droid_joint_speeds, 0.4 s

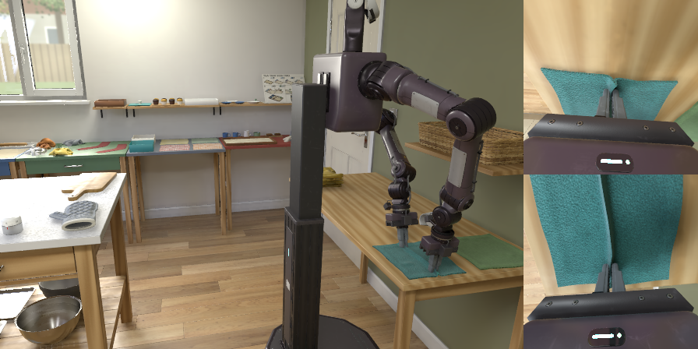R joints 49 69 -118 98 -21 -13 19, 239 -338 17, 1 15 -99, 100 -2 0, 4. L joints 53 -7 -124 73 -33 -23 72, 242 -154 18, 0 -31 -95, 100 -2 0, 4. Torso joints 932. Base. Camera -589 -1359 676, 21 94 -27, 98 -22 0

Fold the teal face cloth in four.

[0.12, 0.31, 0.06, 0.37, -0.12, -0.13, -0.06, 1.00, 0.16, 0.10, 0.12, 0.38, -0.19, -0.21, 0.18, 1.00, 0.000, 0.000, 0.000, 0.000]
